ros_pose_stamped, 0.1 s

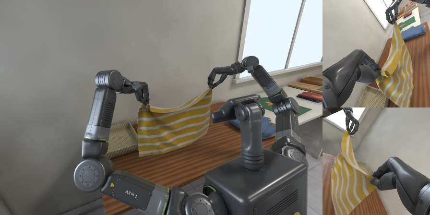R 515 -195 420, 27 42 -87, 47 72 50, 0, tips 17 37 125, 21 51 126, 4 49 126, -13 47 121, -28 49 109. L 498 202 418, 20 -32 -93, -49 79 -37, 0, tips 15 -40 123, 21 -51 126, 4 -50 125, -12 -47 122, -28 -49 109. Base. Camera -160 429 701, 83 -38 -41, -44 -90 -5
right_pose: {position: {x: 0.5152, y: -0.1954, z: 0.4204}, orientation: {x: 0.275, y: 0.926, z: 0.248, w: 0.073}}
right_gripper: {position: 0.0000}
right_thumb: {thumb_x: 0.0166, thumb_y: 0.0371, thumb_z: 0.1252}
right_index: {index_x: 0.0212, index_y: 0.0507, index_z: 0.1258}
right_middle: {middle_x: 0.0042, middle_y: 0.0491, middle_z: 0.1264}
right_ring: {ring_x: -0.0126, ring_y: 0.0470, ring_z: 0.1212}
right_little: {little_x: -0.0279, little_y: 0.0488, little_z: 0.1094}
left_pose: {position: {x: 0.4975, y: 0.2016, z: 0.4178}, orientation: {x: -0.269, y: 0.945, z: -0.182, w: 0.052}}
left_gripper: {position: 0.0000}
left_thumb: {thumb_x: 0.0146, thumb_y: -0.0403, thumb_z: 0.1234}
left_index: {index_x: 0.0212, index_y: -0.0508, index_z: 0.1258}
left_middle: {middle_x: 0.0040, middle_y: -0.0496, middle_z: 0.1252}
left_ring: {ring_x: -0.0124, ring_y: -0.0471, ring_z: 0.1218}
left_little: {little_x: -0.0278, little_y: -0.0488, little_z: 0.1094}
base: {forward: 0.0000, left: 0.0000, turn_left: 0.000}

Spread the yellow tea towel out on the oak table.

right_pose: {position: {x: 0.5151, y: -0.1956, z: 0.4203}, orientation: {x: 0.275, y: 0.926, z: 0.248, w: 0.073}}
right_thumb: {thumb_x: 0.0216, thumb_y: 0.0831, thumb_z: 0.0972}
right_index: {index_x: 0.0181, index_y: 0.0246, index_z: 0.1116}
right_middle: {middle_x: 0.0055, middle_y: 0.0349, middle_z: 0.1180}
left_pose: {position: {x: 0.4975, y: 0.2016, z: 0.4178}, orientation: {x: -0.268, y: 0.945, z: -0.182, w: 0.052}}
left_thumb: {thumb_x: 0.0212, thumb_y: -0.0800, thumb_z: 0.0995}
left_index: {index_x: 0.0184, index_y: -0.0249, index_z: 0.1119}
left_middle: {middle_x: 0.0051, middle_y: -0.0374, middle_z: 0.1183}
left_ring: {ring_x: -0.0124, ring_y: -0.0477, ring_z: 0.1218}
left_little: {little_x: -0.0278, little_y: -0.0494, little_z: 0.1094}
base: {forward: 0.0000, left: -0.0002, turn_left: 0.000}
